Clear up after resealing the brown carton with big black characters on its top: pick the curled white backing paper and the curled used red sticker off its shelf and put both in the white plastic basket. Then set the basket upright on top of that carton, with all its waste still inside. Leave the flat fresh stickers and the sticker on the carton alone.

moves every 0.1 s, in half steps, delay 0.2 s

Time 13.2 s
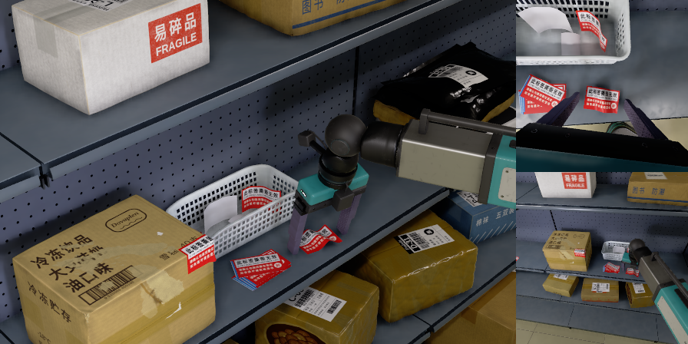C532 R527754584486597522585500553106e560687559

R500500500500500500490
R500500500500500500490
R500500500500500500490
R501500502500500500490
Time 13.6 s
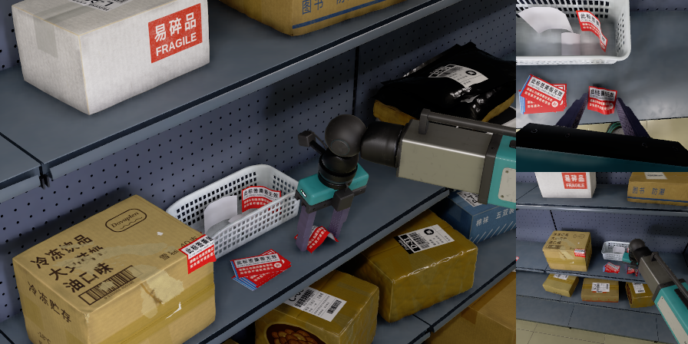C532 R527754584486597522585500553065e560687559

R501500502500500500490
R500500500500500500490
R500500500500500500490
R500500500500500500490
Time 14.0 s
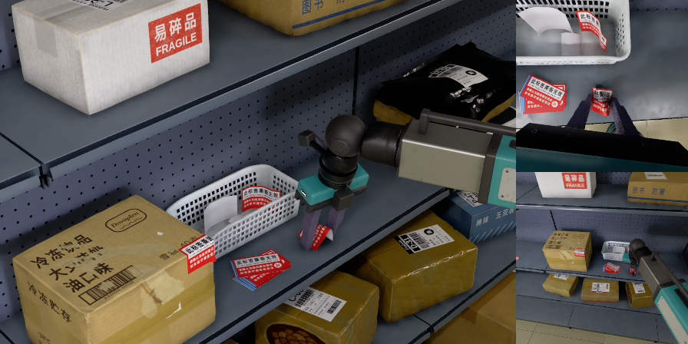C532 R527754584486597522585500553045e560687559

R500500500500500500490
hold
hold
hold
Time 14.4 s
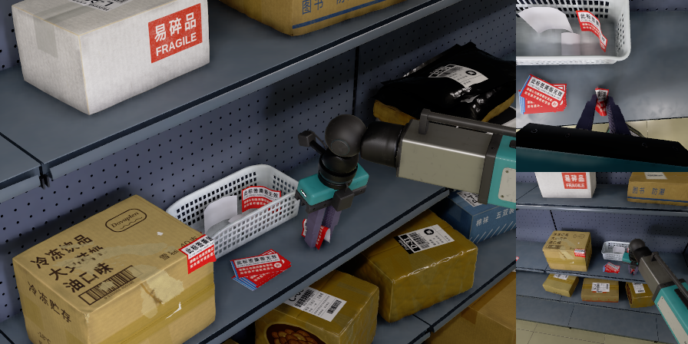C532 R527754584486597522585500553025e560687559

hold
R496486501500498500490
R492466500502498501490
R484438501505498503492
R475418499505496505492
R458412499508492506500
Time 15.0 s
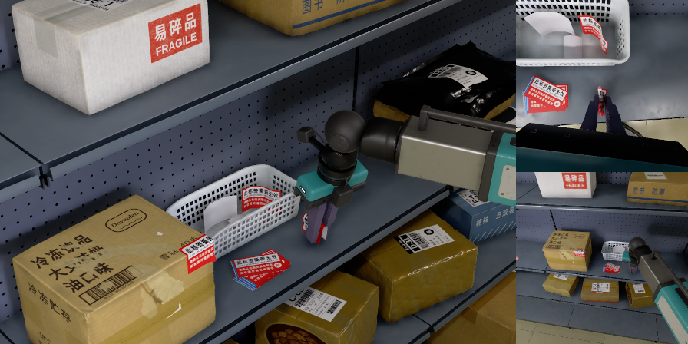C532 R526751584485596522584500554015e560684559

R440420500510492507500
R418442498510490507495
R401466497511490509500
R393484495513490511500
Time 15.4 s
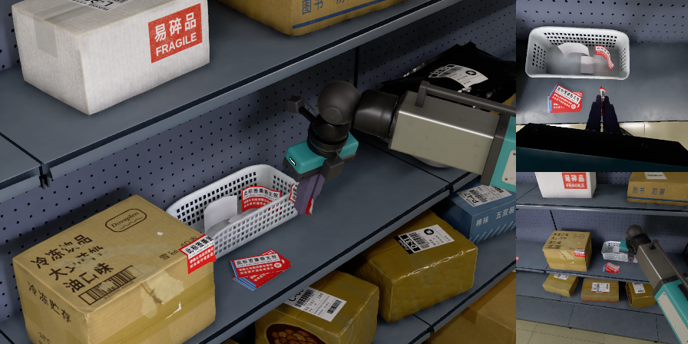C532 R518733584480594527581500558005e554671556

R395496495513490509500
R410500496510490507500
R429500497507492509500
R454500499504496507500
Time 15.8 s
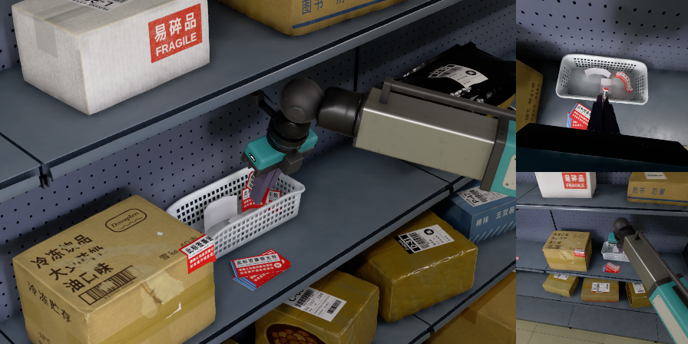C532 R495729583473590534577500564002e538669552

R474500497503498503500
R489500497
hold
R501500502
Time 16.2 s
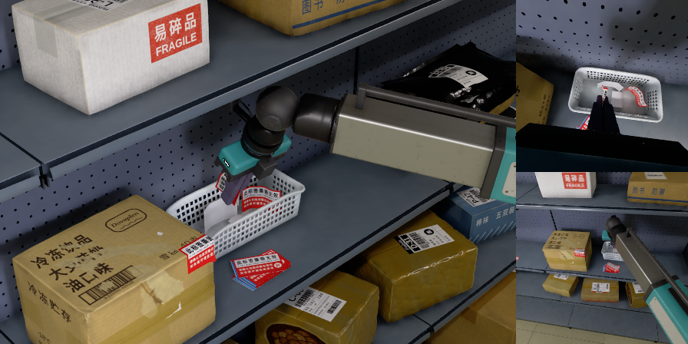C532 R484729582468588536575500567002e531670551

hold
hold
hold
R499514502499500498500
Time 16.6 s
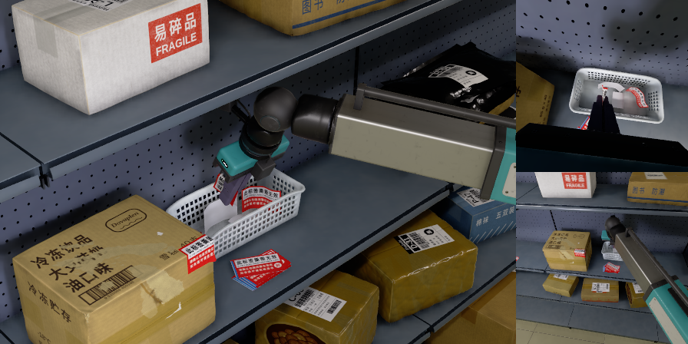C532 R484729582468587536574500567002e530671551

R495534505497500497500
R491558511492500494500
R488574516492498492500
R488574516492500492500
R491564513492500494500
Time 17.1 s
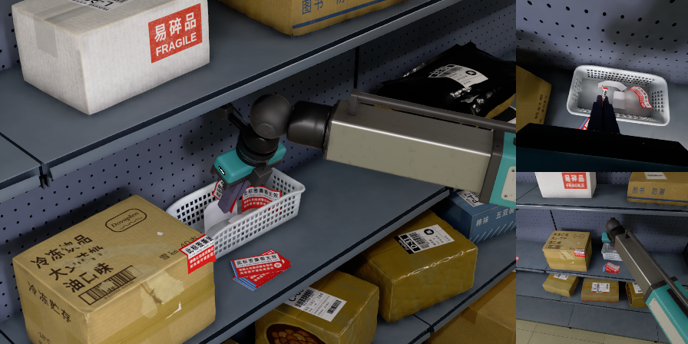C532 R483736584470589534574500567002e528675553

R494544508495500495500
R497526505497500497540
R499512502498500499540
R500504500500500500540
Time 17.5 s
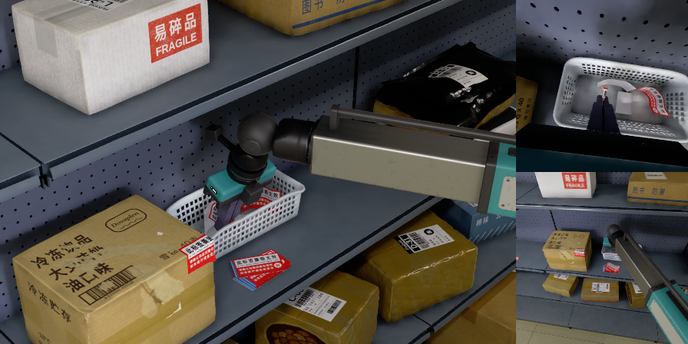C532 R481749586474592529574500567002e523685559

R500498500500500500540
hold
hold
R500500500
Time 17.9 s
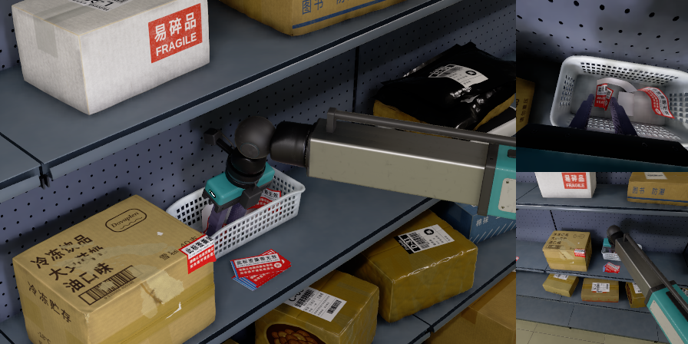C532 R480751587475593528574500567042e522687559

hold
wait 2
R502488499503500503500
R506472498508500508500
R509446495516500514500
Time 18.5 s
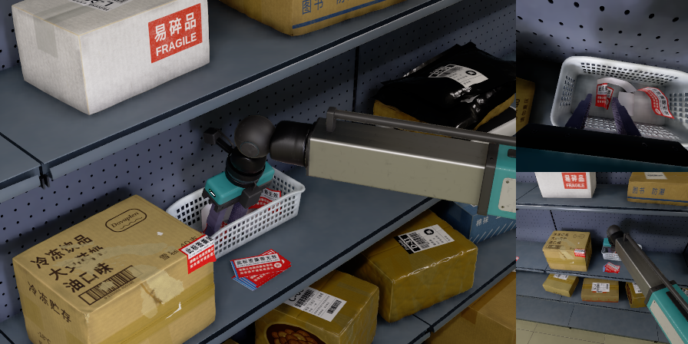C532 R480751587475593528574500567047e522687559

R514430498522500519500
R524434512523500523500
R533446528522500527495
R542468553521502529500
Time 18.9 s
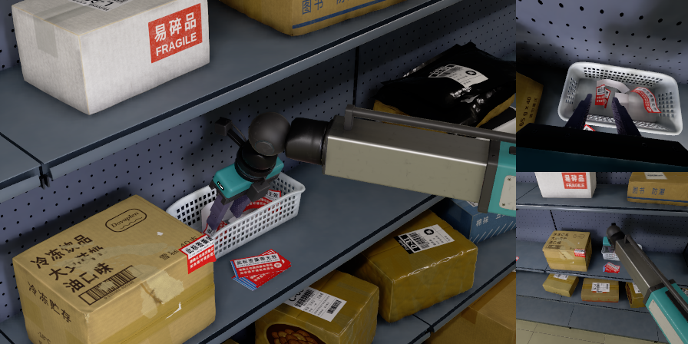C532 R482741586466586538574500567047e530682553

R551488571519504530491
R558498581519504530500
R558500581519504530487
R558498579519502532500
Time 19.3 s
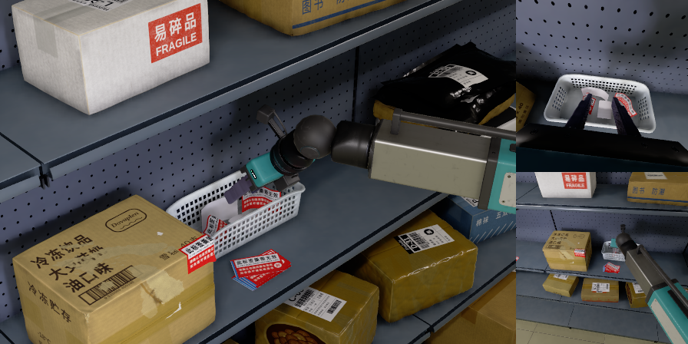C532 R491733596450571550575505566047e550684553

R557498577517502531500
R550496567515502525500
R540496553512502520500
R526498534508502514500
